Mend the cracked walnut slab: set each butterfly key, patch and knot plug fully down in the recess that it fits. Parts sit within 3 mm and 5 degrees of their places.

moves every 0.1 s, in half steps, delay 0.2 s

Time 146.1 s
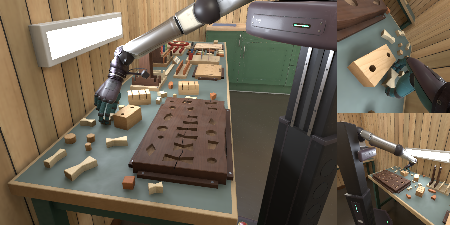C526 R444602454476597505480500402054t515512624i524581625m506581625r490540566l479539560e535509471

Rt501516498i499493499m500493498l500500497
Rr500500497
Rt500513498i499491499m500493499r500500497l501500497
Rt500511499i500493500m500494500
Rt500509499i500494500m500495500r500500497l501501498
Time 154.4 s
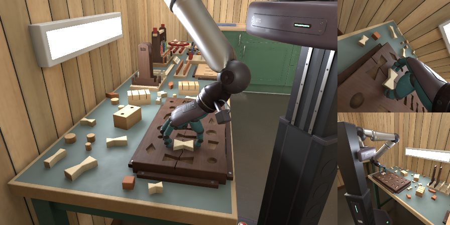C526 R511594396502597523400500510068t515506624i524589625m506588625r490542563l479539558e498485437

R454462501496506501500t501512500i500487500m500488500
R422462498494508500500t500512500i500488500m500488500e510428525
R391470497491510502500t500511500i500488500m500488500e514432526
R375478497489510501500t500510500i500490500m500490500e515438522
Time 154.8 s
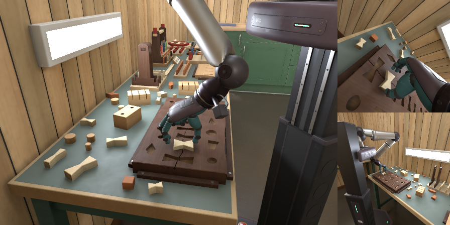C526 R508590396502598522401500511056t515511624i524582625m506582625r490540566l478539559e498480439

R367486497489510501500t500508500i500495500m500495500e511452513
R365492496489510501500t500503500i500496500m500496500e507464506
R365494496489510503500t500499500i500499500m500499500e502476499
R364496498489510503500t500504499i500496499m500497499r500500499e498484491
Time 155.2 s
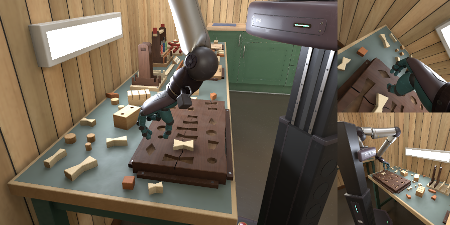C526 R489586396503599517401500517030t515524624i524569625m506569625r490540566l478539559e500469442

R365498496491510504500t500501500i500499500m501500500r500501500e495498488
R364500498491510504500t500505499i500498500m500498500r500500499
R365502496491510504500t501509498i499496499m500496499r500500497l501501498
R365502496491510504500t500499500i500501500m500501500r501500500l500500501e485516471
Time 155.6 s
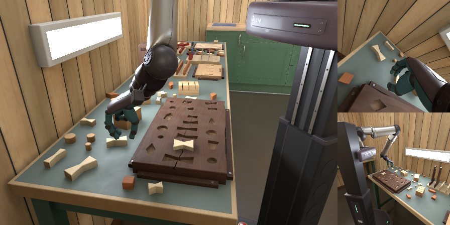C526 R466586395503599511403500522025t515527624i524566625m506567625r490540566l478539559e500466441

R367504497491510504500t499497501m500502501r500500501e483524469
R367506497491510504500e483534469
R370508498491510504500e482540464
R381512496491510504500t500499500e483546463
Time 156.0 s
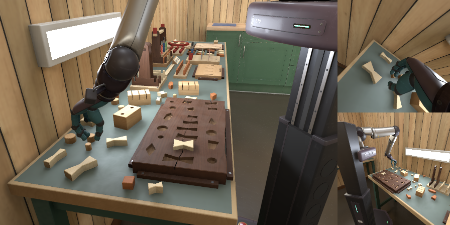C526 R444587394502600506404500528023t515528624i524566625m506567625r490540565l478539559e498468437

R408518497
R435522498495506503500
R465522499
R485518500
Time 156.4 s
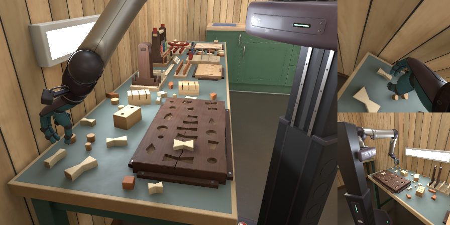C526 R424589393501600501406501533026t515527624i524567625m506567626r490540566l478539560e495475431

hold
hold
hold
hold
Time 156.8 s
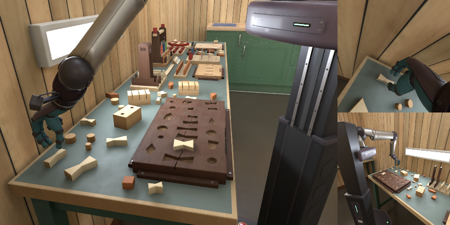C526 R419592393501600500406501534026t515526624i524567625m506567626r490540566l478539560e494479428

R502514499
R500530498m500499499
R500542498t501505499i500498500m500497499l501500499
R500544498t500504500i500496500m500495500l501500500
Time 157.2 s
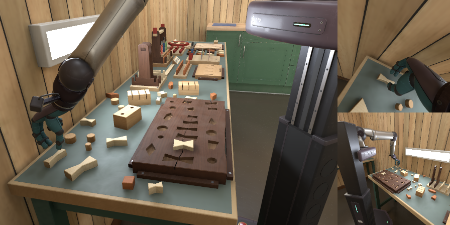C526 R419594393500600500406500534026t515526624i524567625m506567626r490540566l478539560e494480428

R502536500t500504500i500496500
R502526500t500501500i500499500m500499500
R502514500t501507498i499497499m500497498r500500499l500500499
Rt500501500i500499500m500498500r500501500
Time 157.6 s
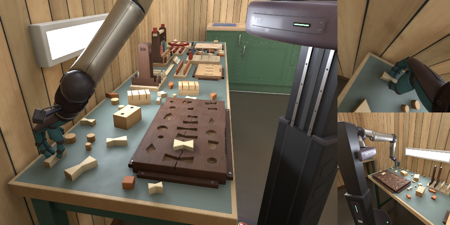C526 R419601393500600500406500534017t515531624i524563625m506563625r490540566l479539560e494485426

Rt500505499i500497499m500496499r500500498l500500498
Rt499500501i500498501m500498501r500500501l500500501
Rt500501501i500497501m500497501l500500501
Rt500501501i500497501
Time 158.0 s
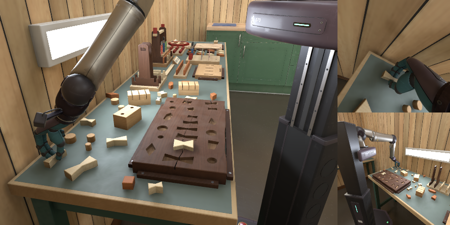C526 R419602393500600500406500534011t515535623i524561625m506560624r490540565l479539558e494487425

Rt500501500i500498500m500499500
Rt501507498i499496498m500497498r500500498l501500499
Rt501513496i499494498m500494497r500500497l501500497
Rt501513496i499494498r500500497
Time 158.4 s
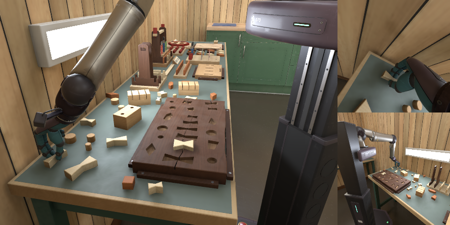C526 R419602393500600500406500534009t515534624i524559626m506558626r490540566l478539560e494487425

Rt501513495i499494498m499494497r500500497l501500497
Rt501514495i499492497m499492497r500500497
Rt501513496r500500497l501501498
Rr500500497l500500498
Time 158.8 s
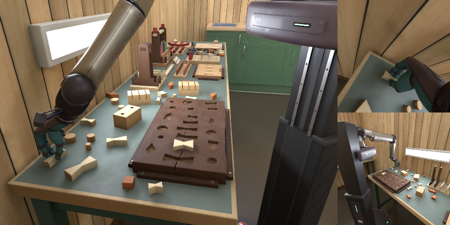C526 R419602393500600500406500534006t515537624i523558625m506557625r490540562l479539556e494487425

hold
Rt501513496i499494498m500494497r500501497l500500498
R504490501t501511496i499495498l500501498
R506472501500502502500t501510497m500495498
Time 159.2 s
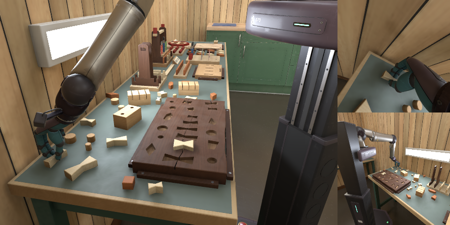C526 R419602393500600500406500534006t515536624i524557625m506557625r490540559l479539554e494487425

R517452504500508502500i499496499r500501499l500501499e503462521
R539438510500518500500l500501499e507446531
R565436519500530500500r499501499e509442537
R586444526500540500500t501509497r499501499l500501499
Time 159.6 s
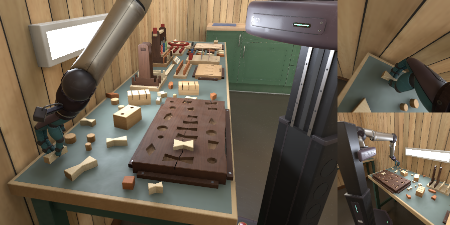C526 R420597393499600500407500536006t515536624i524558625m507557625r490541557l479540552e494484427

R600460530500544500500t501508498m499496498
R607470534502546500500r500501499e514470535
R613480535502548500500
R617484536502548500500t500508498i500496499
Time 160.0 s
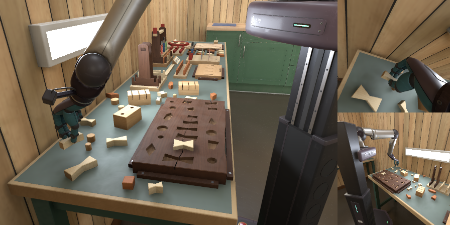C526 R433589397499600499417499555007t515536624i523558625m506557625r490542556l478542551e496475433

R619490537500548498500t500507498
R621492537500548498500i499497499m500497499r500500501l500500501
R622494538500548498500t500506498i499497499e518500536
R622496538500548498500
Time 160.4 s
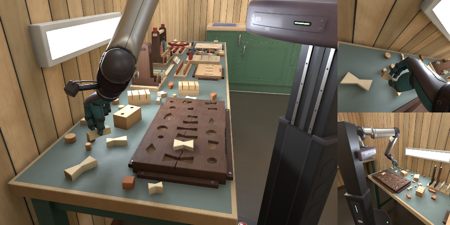C526 R451586403499600500434499575007t515536624i524558626m506557625r490543556l478542551e498471438

R624496538500548500500t501505498i500498499r500500501l501499501
R624496538500548500500r500499502
R626498539500548500500t501506498i500497499e523516539
R626500539500546498500t500509498i499496499m500496498r499500500e525522539
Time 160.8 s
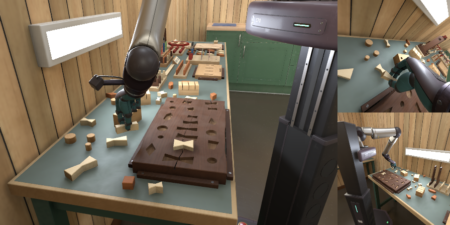C526 R471586409499600500457499590007t515535624i524558625m506557626r490542557l478541552e501471444

R628500539500546498500t501512496i499494498m500495497r500501499l500501499e528524542
R628500539500546498500r500501498e530522543
R624502538500546498500e531524547
R619504537500544498500t501510497m499494498e534524544
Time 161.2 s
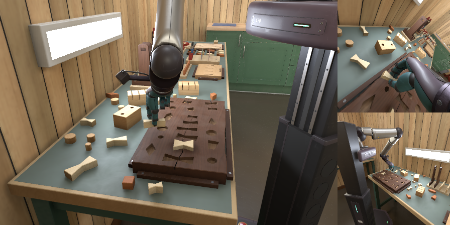C526 R492586416499600501482499598006t515536624i524558625m506557625r490542558l478541552e505473451

R602506530500538500500e531522539
R580508525502530500500t501511496e524520529
R552510515502520500500e517520521
R527512507e507518506
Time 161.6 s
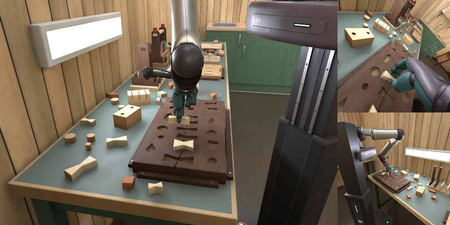C526 R510586422499600501506499600006t515536624i524558625m506557625r490543557l478542551e511477458

R512512501e501512502
hold
hold
hold
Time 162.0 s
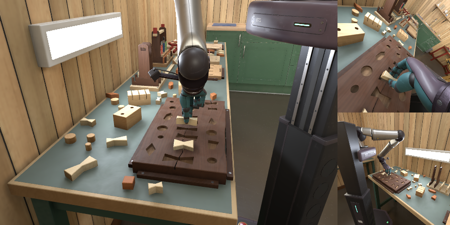C526 R515588423499600502513498599006t515536624i524558625m506557625r490543557l478542551e513480460

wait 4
R502506500500500498500
R502514499
R502520499
R502520499502498499500
R502516500
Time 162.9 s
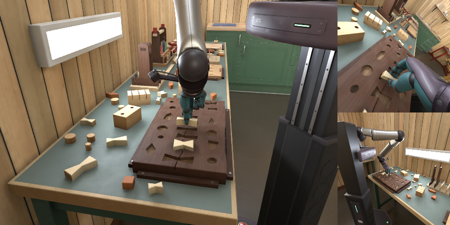C526 R515589423500600502513498599006t515536624i524558625m506557625r490543557l478542551e512481460

R502512500
R502508500500500500500
R502508499
hold
